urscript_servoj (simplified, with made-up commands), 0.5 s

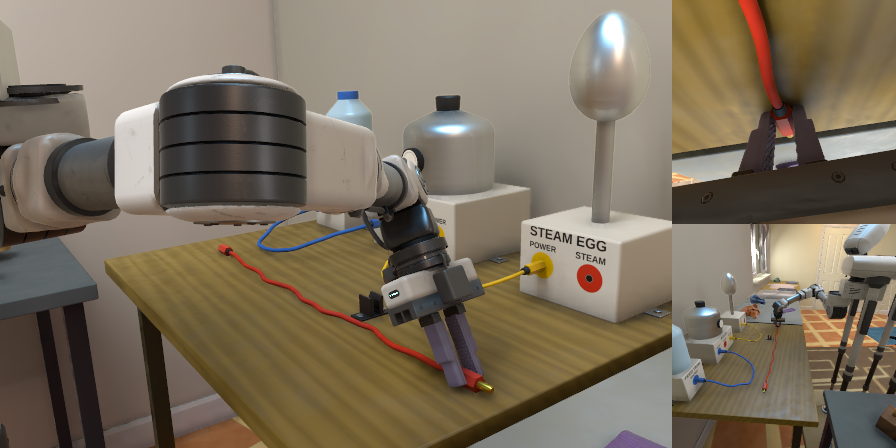R joints 71 100 -101 123 -111 94 -51, 660 -184 16, 11 -48 -87, 97 24 -1, 19. Torso joints 637. Base. Camera 301 -708 345, 36 90 -24, 92 -38 -5
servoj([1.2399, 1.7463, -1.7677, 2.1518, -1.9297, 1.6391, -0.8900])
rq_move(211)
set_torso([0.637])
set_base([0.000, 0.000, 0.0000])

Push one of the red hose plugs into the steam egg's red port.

servoj([1.2475, 1.8103, -1.6774, 2.1392, -1.8736, 1.6061, -1.0675])
rq_move(254)
